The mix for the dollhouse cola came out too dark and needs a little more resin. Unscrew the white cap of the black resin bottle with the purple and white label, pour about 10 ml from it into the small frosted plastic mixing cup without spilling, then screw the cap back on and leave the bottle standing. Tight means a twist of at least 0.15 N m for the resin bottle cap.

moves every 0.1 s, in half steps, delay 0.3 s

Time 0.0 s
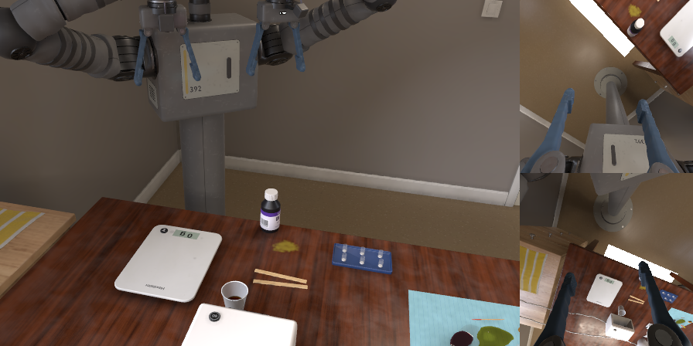C529 R448585504500600500594500534124e377552473 L513584524500600500406500466124e584539565

hold
R508508490503502499500 L500504494
R519518475507504498497 L499508483500502500495
R532532456513508498500 L498514468
R543542441518512498500 L497518459500502500496
R554552429522516497500 L497522453500502500500
R562560422527518496495 L497526446500504500496
R566568417528520497500 L497530440500504500500
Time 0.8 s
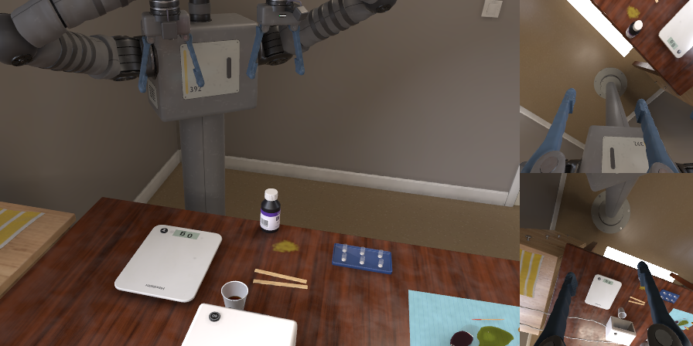C529 R452590497501600507596497530121e378557471 L513586520500600500406500467115e583540562

R569572414531520496497 L497534434500506500495
R571572414532522494500 L496538431
R573574415532524494497 L497540429498506499494
R572576419534524494500 L497542429498506499500
R571576423536526493496 L497542429498506499494
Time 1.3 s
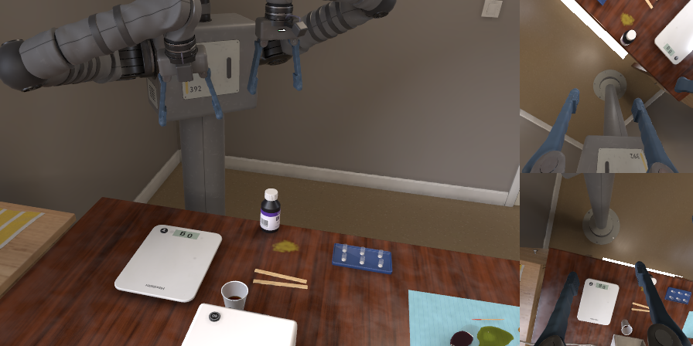C529 R467604480506596529598490514113e384569465 L512593507500600501405500470106e579542554

R569574428536526493500 L497544429497506501500
R567572434538526494497 L497546429497506501494
R564570443538526494500e559570493 L498548432498506499500
R561568451538526494497 L497550434498506499494
R557566458536528493500 L497552435498506499500
